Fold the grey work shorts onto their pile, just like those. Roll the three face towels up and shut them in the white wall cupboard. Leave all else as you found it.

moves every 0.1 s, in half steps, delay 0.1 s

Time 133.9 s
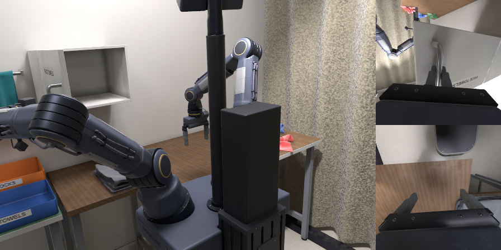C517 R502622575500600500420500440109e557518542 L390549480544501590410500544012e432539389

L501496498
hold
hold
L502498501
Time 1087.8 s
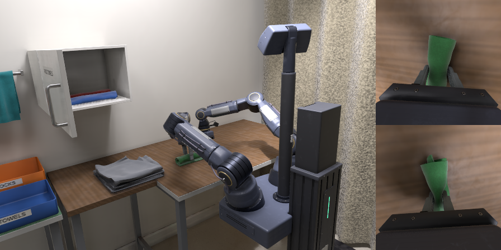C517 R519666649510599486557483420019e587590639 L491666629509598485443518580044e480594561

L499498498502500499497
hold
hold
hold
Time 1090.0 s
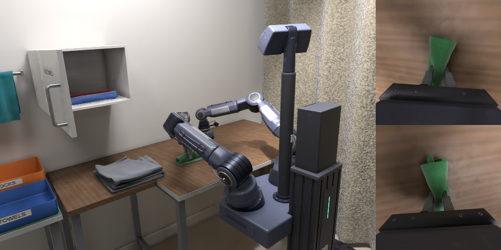C517 R519666649510599486557483420019e587590639 L491666629510598486443517580022e480594560

L500500500500500500497
hold
L501498498500500500497
L501498498
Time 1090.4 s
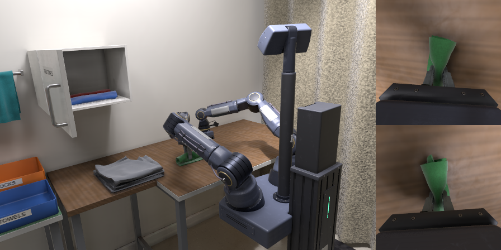C517 R519666649510599486557483420019e587590639 L491666629510598486443518580018e480594560

L501498498500500500497
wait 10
R501496498 L499498498
R501482498 L499484498502500501500
R499466498502502501500 L500468500503500503500
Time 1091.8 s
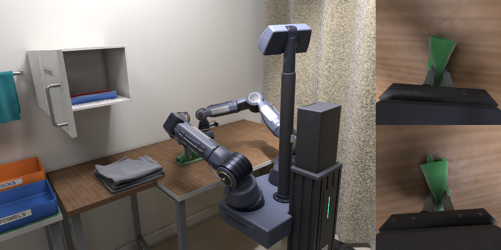C517 R519665649510599486557483420019e588590639 L491666629510598485443518580017e480593560

R500458500505502503500 L502458499505500505500
R500456500505502505500 L502456499505500505500
R501456498505500505500 L500456500505502505500
R501456498505500505500 L500456500507502504500
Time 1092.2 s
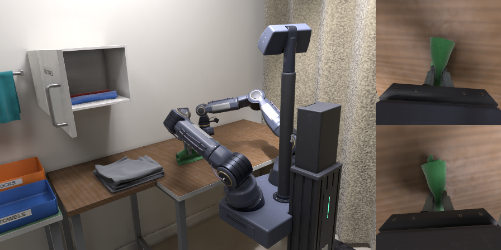C517 R518657649507599489556487418019e590585636 L490657629507599489443513581017e481588558

R501458498507502504500 L500458500507502504500
R500456500507502504500 L500456500507502504500
R500458500510502506500 L499458502510502506500
R498458501513504509500e516478491 L497458503513502509500
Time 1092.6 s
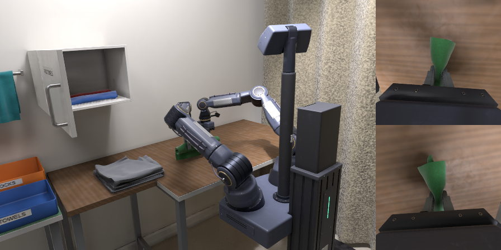C517 R518649649504600494556493417019e592580634 L490649630504600494444507582017e483583555

R495458497517504510500 L494458500515504510500e498476471
R495460495518504512500 L491458498518504512500e497476468
R492458492520504511500 L487458497520504511500
R490456492520504511500 L487456497520504511500
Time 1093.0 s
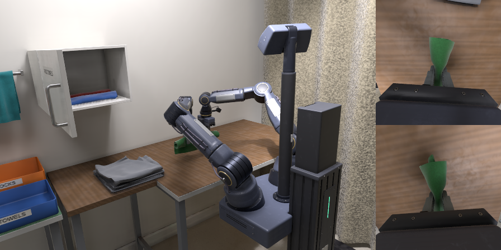C517 R517640649497600506554507416019e597574630 L488640630496600505446493584017e483577548

R487458491518504512500 L484460496518504512500
R487460491518504512500 L484460496518504512500
R485460490518504512497 L484458494520506511500
R487458489520506511500 L482456495520506511500
